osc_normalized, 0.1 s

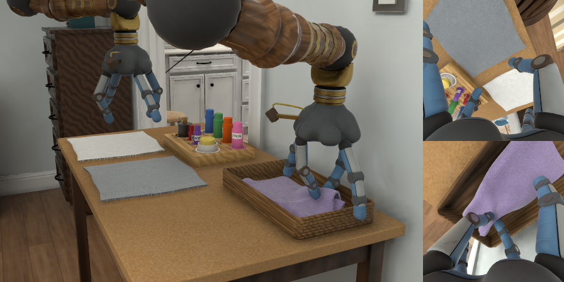R 731 -254 55, -2 3 -100, 100 1 -2, 4, tips 0 -11 180, 116 0 177, 0 13 179, -115 0 177. L 466 214 143, 0 0 -100, -98 -19 0, 95, tips 0 57 179, 146 0 157, 0 -57 179, -144 0 159. Base. Camera 162 -975 408, 40 88 -27, 91 -41 0

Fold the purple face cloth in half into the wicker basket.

[-0.014, 0.005, 0.026, -0.004, -0.010, 0.001, 1.00, 0.000, 0.000, 0.000, 0.000, 0.000, 0.000, 0.000, 0.000, 0.000, 0.000, 0.000, 0.000, 0.000, 0.000, 0.000, 0.000, 0.000, 0.000, 0.03, 0.000, 0.000, 0.000, 0.000, 0.000, 0.000, 0.000, 0.000, 0.000, 0.000, 0.000, 0.000, 0.000, 0.000, 0.000]
